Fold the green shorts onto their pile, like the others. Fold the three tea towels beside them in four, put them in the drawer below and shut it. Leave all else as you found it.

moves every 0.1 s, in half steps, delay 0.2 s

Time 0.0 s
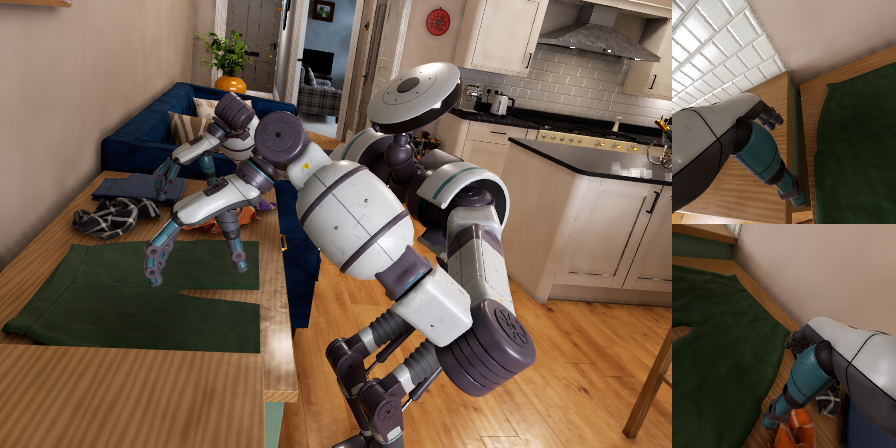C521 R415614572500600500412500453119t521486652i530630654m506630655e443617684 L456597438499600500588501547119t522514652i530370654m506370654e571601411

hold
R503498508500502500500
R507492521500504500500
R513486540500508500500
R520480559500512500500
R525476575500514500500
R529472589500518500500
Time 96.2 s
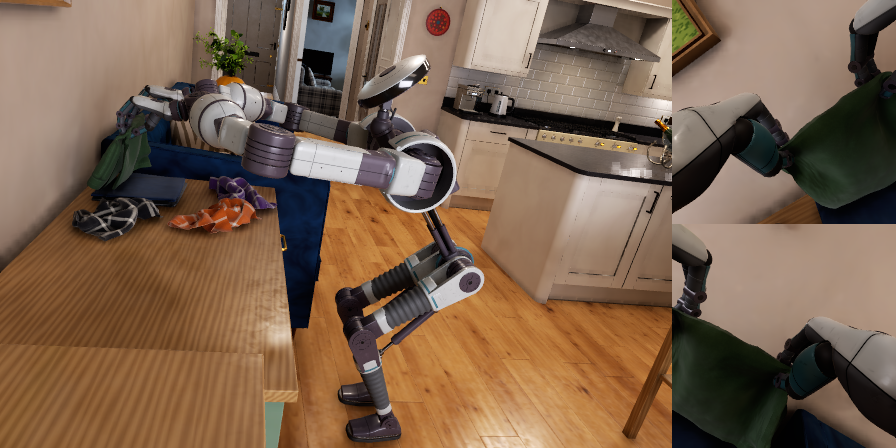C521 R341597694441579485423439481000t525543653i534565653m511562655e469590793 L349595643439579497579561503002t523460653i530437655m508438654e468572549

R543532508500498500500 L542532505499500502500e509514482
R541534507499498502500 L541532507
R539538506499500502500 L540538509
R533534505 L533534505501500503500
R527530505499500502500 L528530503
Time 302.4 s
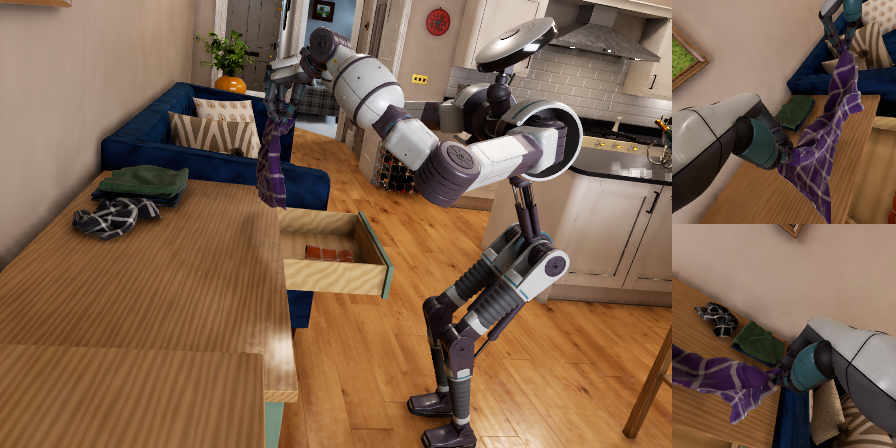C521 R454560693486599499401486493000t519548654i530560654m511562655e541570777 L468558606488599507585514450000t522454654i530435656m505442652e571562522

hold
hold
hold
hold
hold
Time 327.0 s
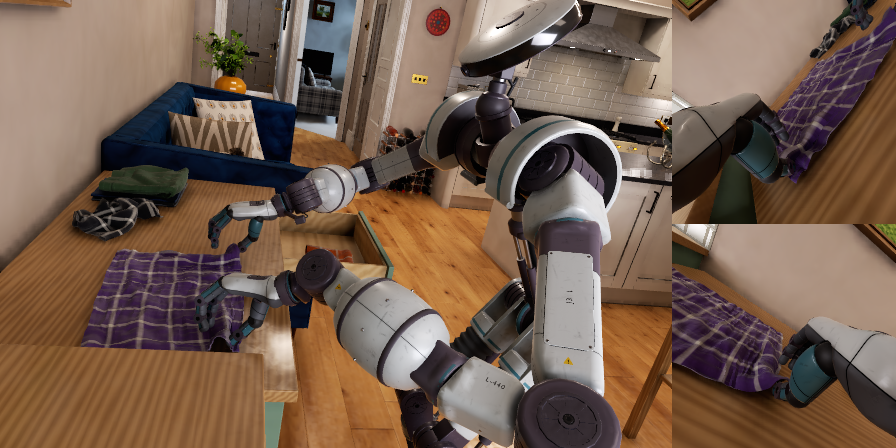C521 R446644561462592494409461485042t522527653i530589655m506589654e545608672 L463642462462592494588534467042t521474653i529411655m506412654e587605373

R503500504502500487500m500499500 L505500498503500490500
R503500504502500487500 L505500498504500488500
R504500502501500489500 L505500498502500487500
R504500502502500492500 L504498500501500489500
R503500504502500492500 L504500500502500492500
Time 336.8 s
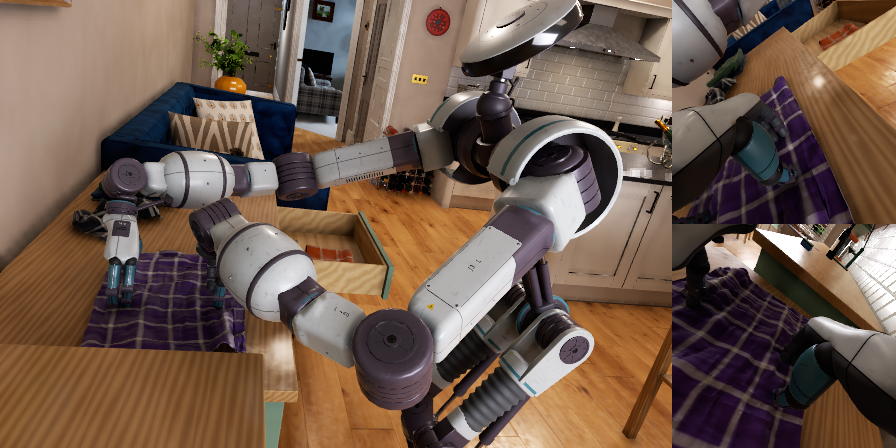C521 R405650495500600500523500403056t521520653i530596655m506596655e484595583 L451648507500600500525500403056t521480653i530404655m506404654e535606404

hold
R499510502i501501500 L500510500
hold
Lt500500501
Rt501498501 Lm500499501
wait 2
Rt502498500 Lt500500499
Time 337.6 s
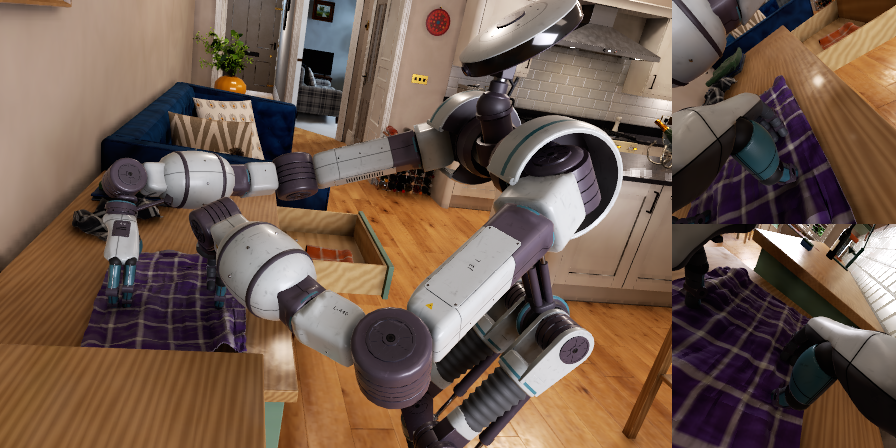C521 R405650495500600500523500403056t521520654i530596655m506596655e484595583 L451648507500600500525500403056t522480654i530404655m506404654e535606404

R497510501500500500500 Lt499500499
Ri499500500 L500512500498500499500
R499512502502500501500 L500510500
hold
hold
hold
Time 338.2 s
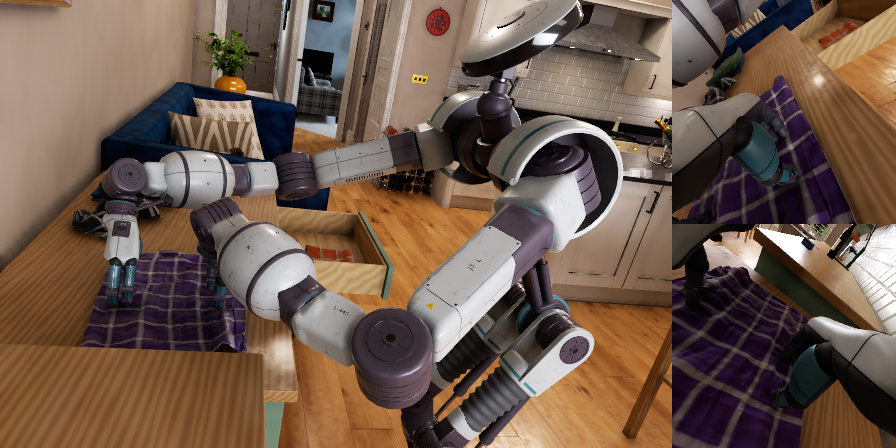C521 R405650495500600501524501403057t522519653i530596654m506596655e484595583 L451648507499600500525500403056t522480653i530404654m506404654e535606404

Li501499500
hold
Rt500500499
hold
Rt499500500 Lm500498501
R497510501501500498500t499501500 L498512499499502497500
R497512501 L498512499501502498500
L500510500501500498500i500499500
hold
Li499500500
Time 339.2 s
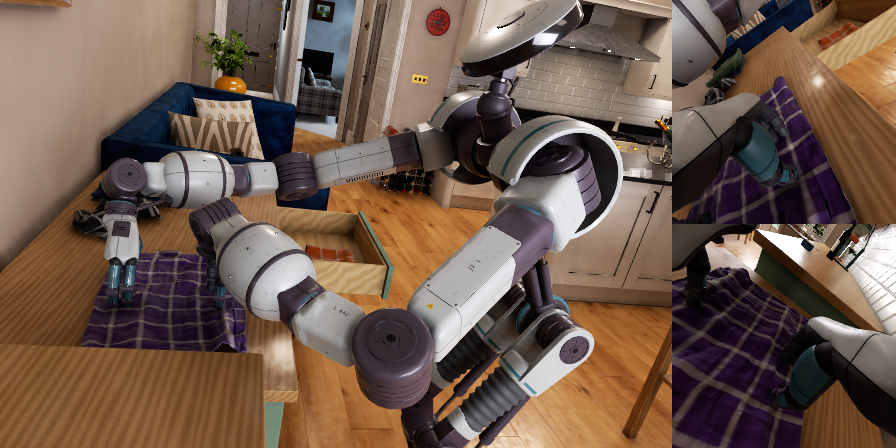C521 R405650495500600500524500403057t522519653i530596654m506596655e484594582 L451648507499600501525501403056t522480653i530404654m506404654e535606404

Rt499501501i501500501 L498512499
hold
hold
R499512502500500500500t499501500i500501500
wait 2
R497512501t499502500i500498500m500499500 Lt500499500i500501500m500500501
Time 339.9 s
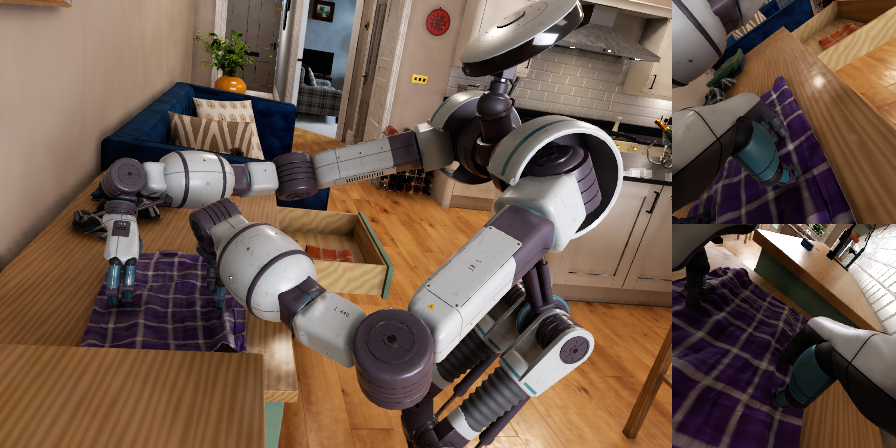C521 R405650495500600500523500403056t521520654i530596655m506596655e484595583 L451648507499600501525501403056t521480653i530403654m506404654e535606404

Rt500505500i500495500m500495500 L500510500t500496500i500504500m500504500
Rt500506500i500494500 Lt500495500i500505500m500505500
Ri500494500m500495500 Li500505500m500505500
R497510501t500506500i500494500m500495500 L498510499i500505500m500505500
Ri500494500m500495500 Lt500496500i500505500m500505500
Rt500506500i500494500m500495500 Lt500496500i500505500m500505500
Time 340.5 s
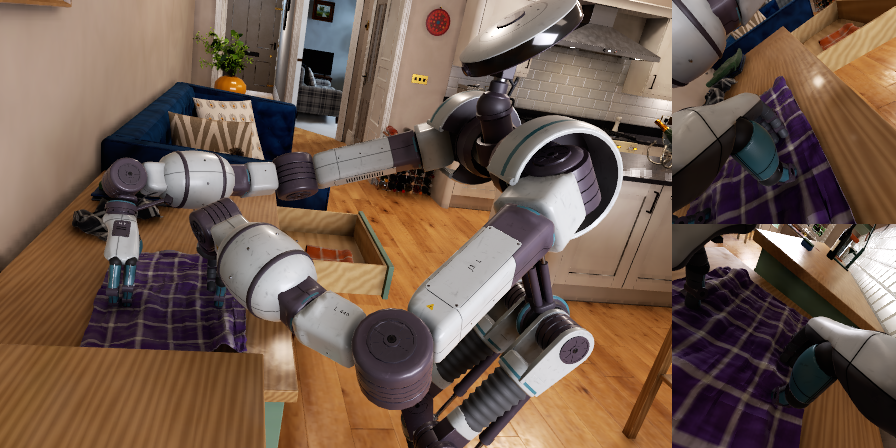C521 R405650495500600500524500403047t521523654i530591655m506590655e484594583 L451648507500600500525500403048t521478653i529409654m506409654e535606404

Rt500506499i500493500m500495500 Lt500495500i500505500m500505500
Rt500507499i500493500m500495500 Li500505500m500505500
Rt500507499i500493499m500495500 L498508499t500495500i500505500m500505500
Ri500493499m500495500 Lt500495500i500505500m500505500
Rt500504500i500493500m500495500 L500510500t500494500i500505500m500505500
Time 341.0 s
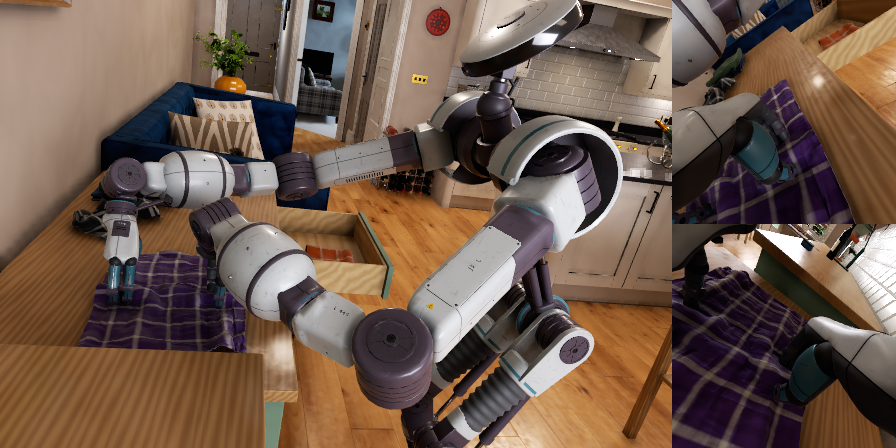C521 R405650494500600500524500403031t521530653i530582655m506582655e484595582 L451648507500600500525500403038t521475653i529416655m506417654e535606404

R498510504m500495500 Lt500494500i500505500m500505500
Rt500504500i500495500m500495500 Lt500493500i500505500m500505500
Rt500504500i500493499m500495500 Lt501493500i500505500m500505500
R498512504t500504500i500493500m500495500 Lt501492500i500505500m500505500
Rt500505500i500494500m500495500 L499510502t501492499i500505500m500505500
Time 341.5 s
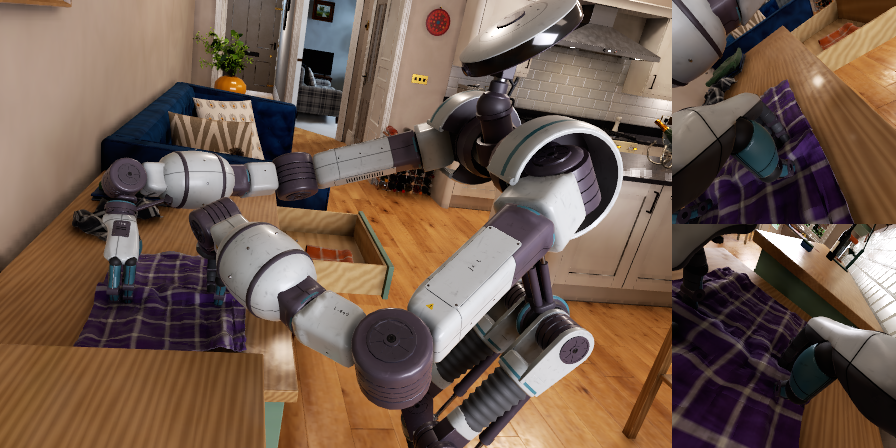C521 R405650494500600500524500403020t522535653i530575655m506575655e484595583 L451648507500600500525500403027t521471654i529423655m506424654e535606404

Rt500505500i500494500m500495500 Lt501491499i500505500m500505500
Rt500505500i500493500m500494500 L499508502t501492499i500506500m500505500
Rt500505500i500493500m500494500 Lt500494500i501506500m500505500
Rt500506500i500498499m500494499 L498510499t500495500i501506500m500505500
R498510504t500503499i500497498m500496499 Lt500495500i500506500m500505500
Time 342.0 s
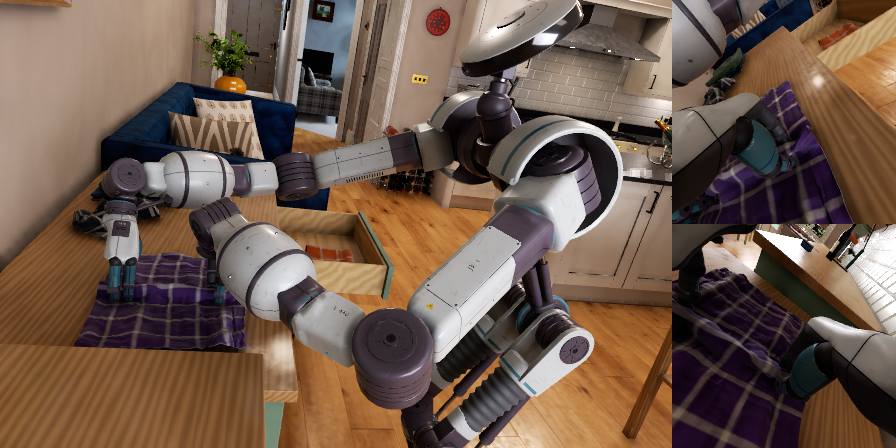C521 R405650494500600500524500403008t522539654i529567656m506568655e484595583 L451648507500600500525500403010t522461653i529430655m506431655e535606404

Rt501515496i500486495m500494497 Lt500494500i500506500m500505500
Rt503530490i499477491m501489495 Lt500494500i500506499m500505500
Rt505543482i498472486m501486492 Lt501488497i499510497m500504498
R496510503i498476488m501490494 Lt502473490i498520492m501509495
R497510501m501491495 L498510499t504460483i498529487m501513493
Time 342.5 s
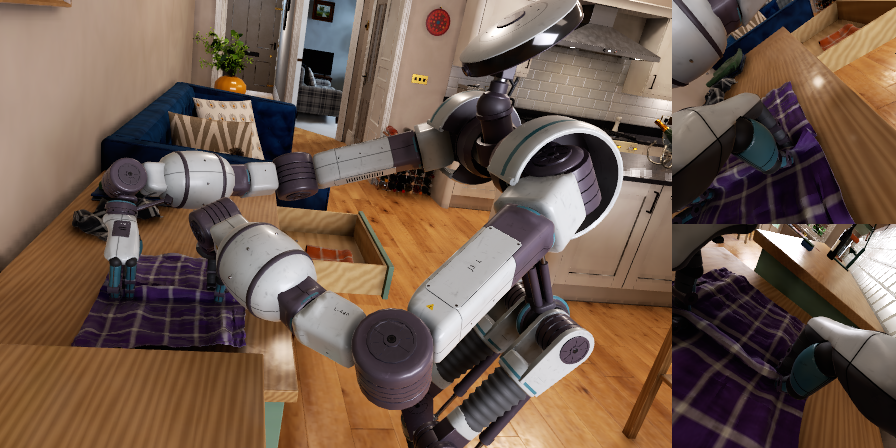C521 R405650495500600500524500403000t521542653i530560654m505560653e484595583 L451647507500600500525500403001t522458654i530435656m506438655e535606404

Rm502492496 Lt506461483i500527487m501512494
Rm502491496
R497510501
Rt505538483 Li499527487
hold
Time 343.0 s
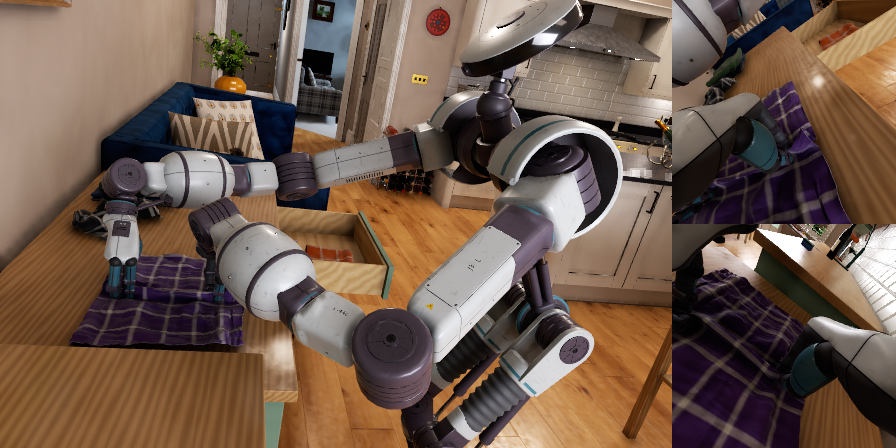C521 R405650495500600500524500403000t521543653i530561654m506559653e484595583 L451648507500600500525500403000t521455653i529437655m504441653e535606404

hold
hold
L502510501
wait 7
L500508500
hold
L500510500
hold
hold
hold
hold
hold
L502508501
R500506500 L502504501
R500500500 L500500500
R499492502 L500492500
R499482502 L500482500
R502474501m501491495 L500474500
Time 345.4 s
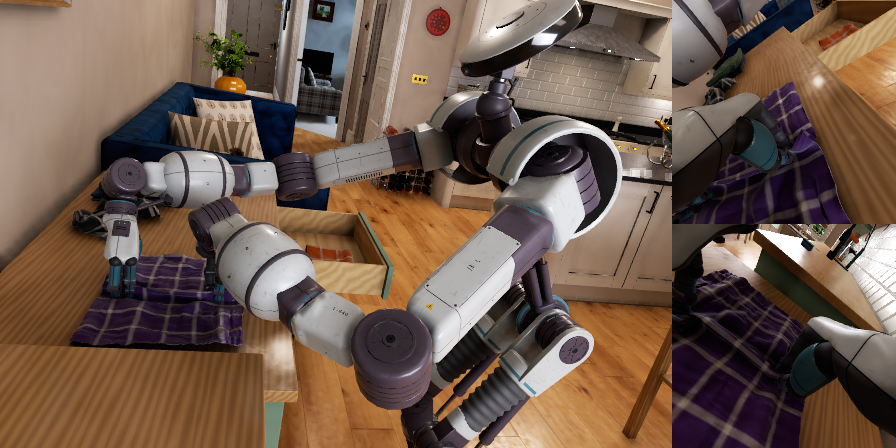C521 R405649495500600500524500403000t521543653i530561654m506559653e484595583 L451647507500600500525500403000t521455653i530437655m504441653e535606404

R503470499 L499470502
R502470501 L499470502
R500470500500502500500 L499470502
R500474500t506538483 L500472500
R501476498 L500476500
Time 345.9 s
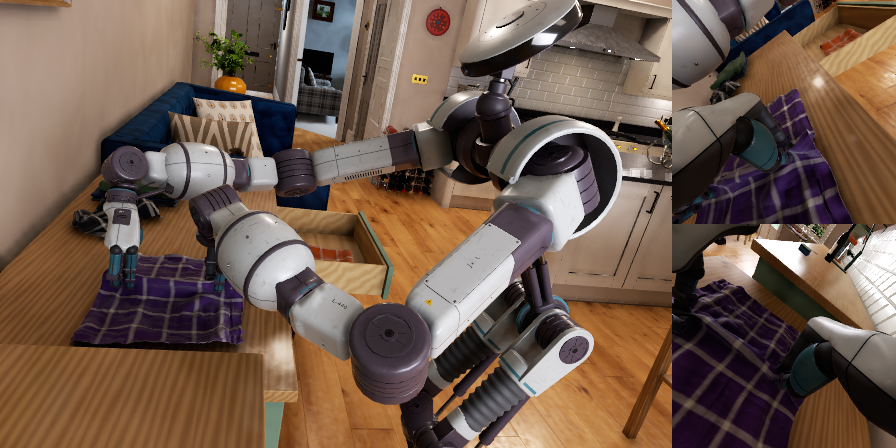C521 R405641495500600500523500403000t521544653i530561654m505559653e483592585 L451638507500600500525500403000t521455653i530437655m505441653e534603403

R503482499 L500484500
R502488501 L500490500
L500494500
R500498500
R500500500
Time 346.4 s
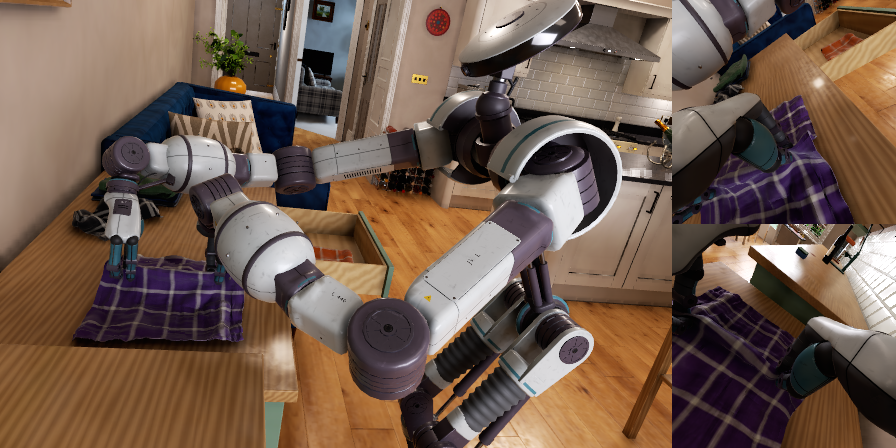C521 R405637495500600500523500403000t520544653i530561654m505559653e483591586 L451635507500600500525500403000t521455653i530437655m505441653e533602403

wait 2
R498492499 L498492499
R498482499 L498482499
R498466499 L498466499500502500500
R500458500500502500500 L499458497
R499448497e491474504 L498448495
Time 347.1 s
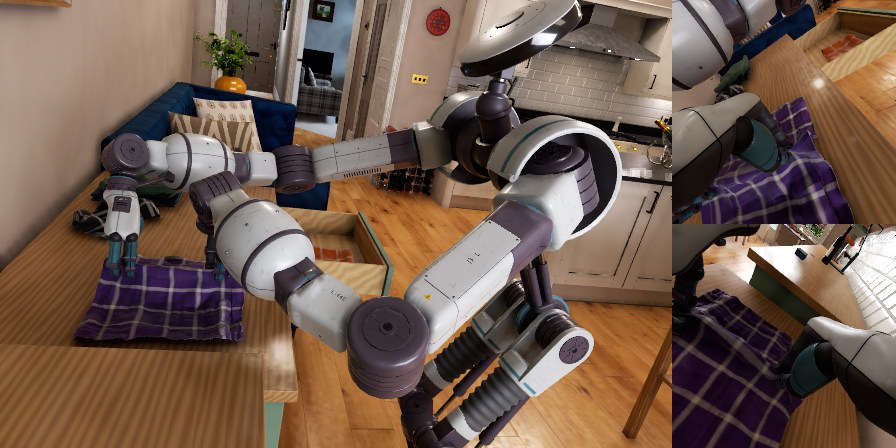C521 R405635495500600500523500403000t520544653i530561654m505559653e482589586 L451632507500600500525500403000t521455653i530437655m505441653e532600403

R497444496498502499500e489470504 L500444491498502499500
R496438496 L497440487
R498442495500502500500 L497442487501502498500e488466492
R497444492500502500500 L498446486501504498500
R496446491 L497446483
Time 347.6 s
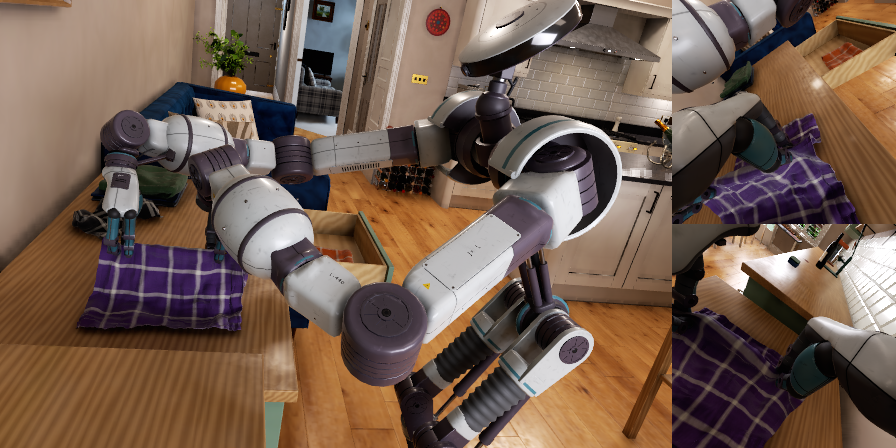C521 R404620494500600500521500402000t520544653i530561654m505559653e480582586 L450618505500600500523500403000t521455653i530437655m505441653e529593402

R496450491500502500500 L496448480500502500500
R496448487500504500500 L497448479500502500500
R498450481 L499450475
R499448475500502500500 L499450470500504500500
R500450469500502500500 L499452466
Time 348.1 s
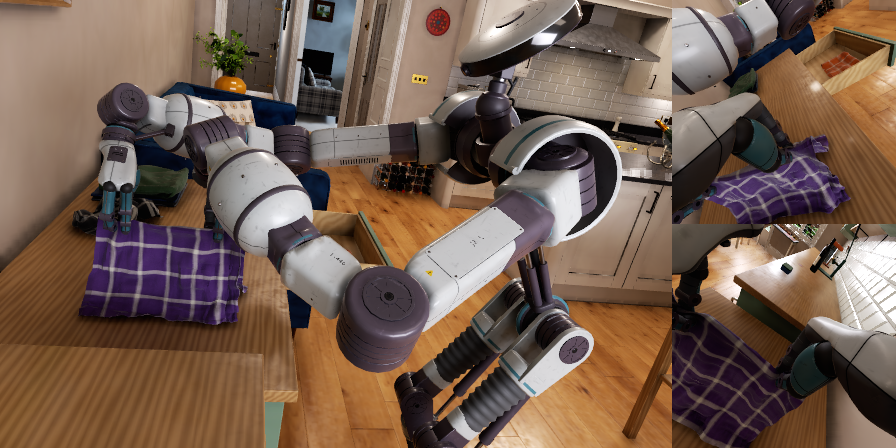C521 R403606491500600500519500402000t520544653i530561654m505559653e478575583 L450604500500600500521500402000t521455653i530437655m505441653e527586399

R499454466500504500500 L498454463
R498454463 L498454459498502499500
R497456461500502500500 L499456457498504499500
R499460462500502500500 L499460457e507474481
R500468464e498468472 L499466462500502500500e508476484
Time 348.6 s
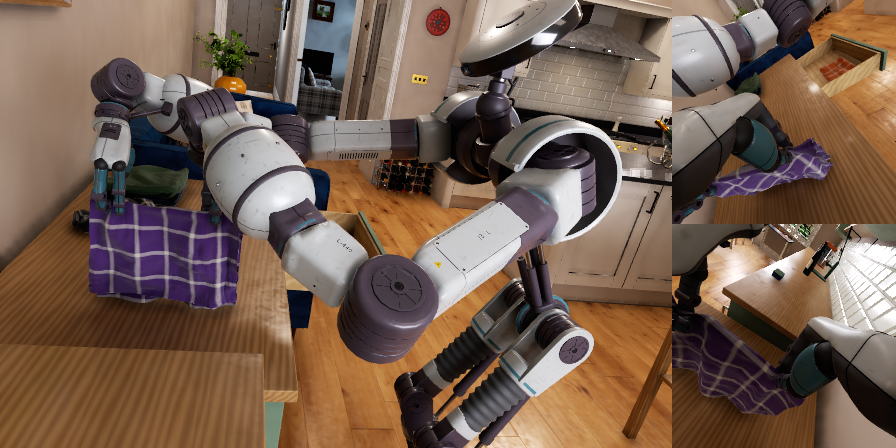C521 R402592482500600500516500401000t520544653i530561654m505559653e476567575 L450590489500600500518500402000t521455653i530437655m505441653e528580396

R500476473499502502500 L499476470
R499482479499502502500 L501484480501502498500
R499494493 L500494491
hold
hold
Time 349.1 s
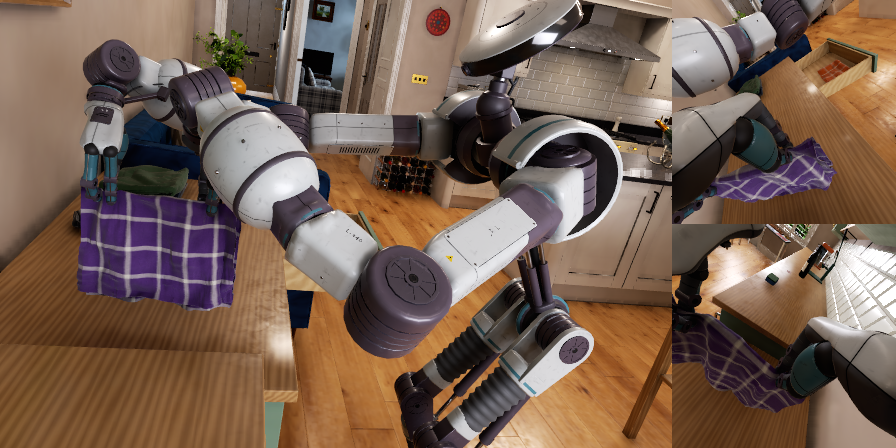C521 R403587475500600500515500401000t520544653i530561654m505559653e476562569 L450585482501600500516500401000t521455653i530437655m505441653e530577393

R500500500
hold
hold
hold
L500500500
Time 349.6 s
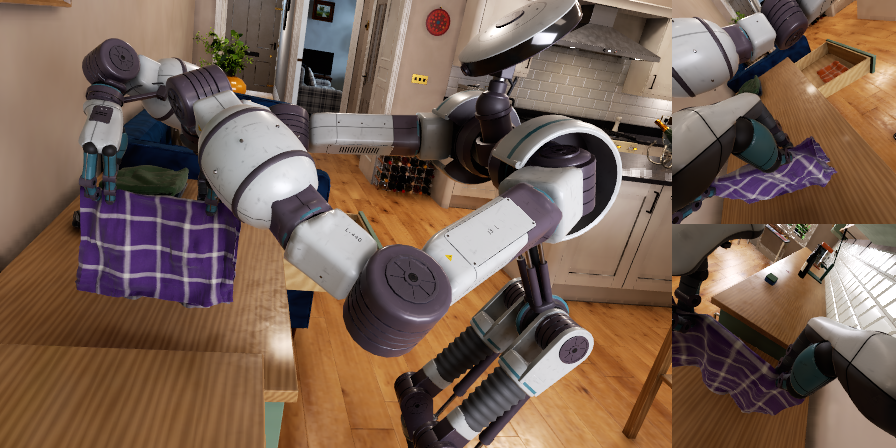C521 R402587475500600500515500401000t520544653i530561654m505559653e476562569 L450584482501600500516500401000t521455653i530437655m505441653e530577393

hold
hold
hold
R500506504 L501506503
R498514508 L499514506499500502500
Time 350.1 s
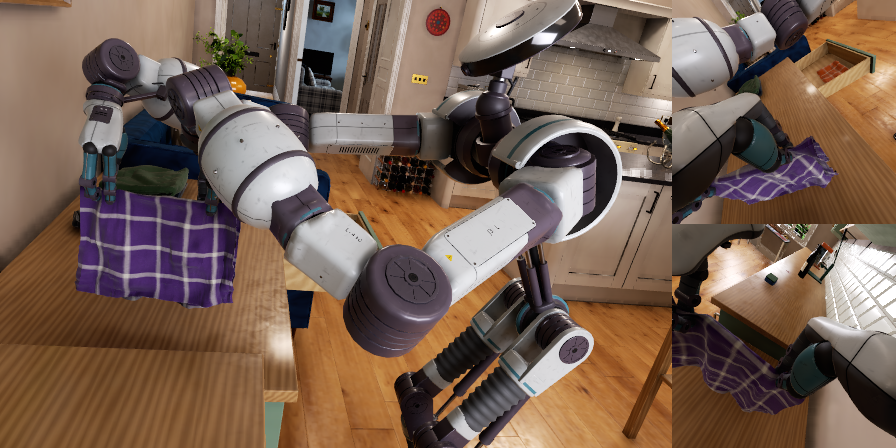C521 R402587475500600500515500401000t520544653i530561654m505559653e476562569 L450584482501600500516500401000t521455653i530437655m505441653e530577393

R497522514501500498500 L498524513
R497528519 L497528519
R496532525 L496532525
R495532529 L496532530
R495524533 L495526533
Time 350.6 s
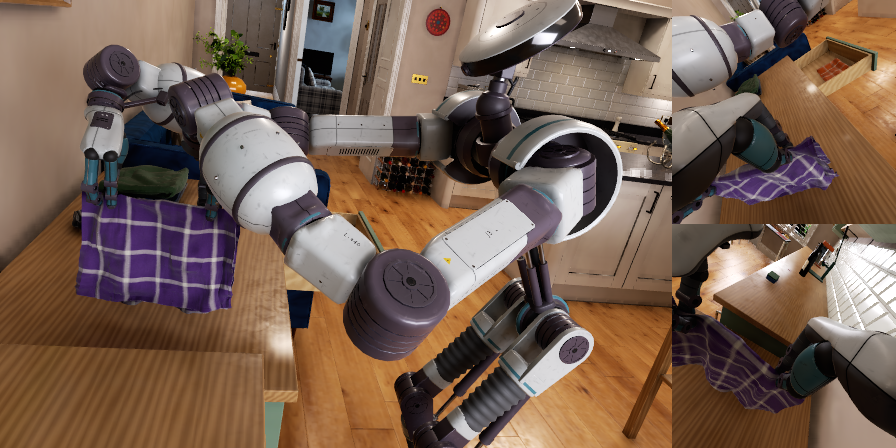C521 R402592479500600500515500401000t520544653i530561654m505559653e476566573 L449589485500600500516500401000t521455653i530437655m505441653e529580395

R495520538496500500500 L495520538497500501500
R494516544 L494516544
R492514547494500499500 L493514546496500500500
R492512547 L492512547e476496526
R493516546495500497500 L493514546497500501500
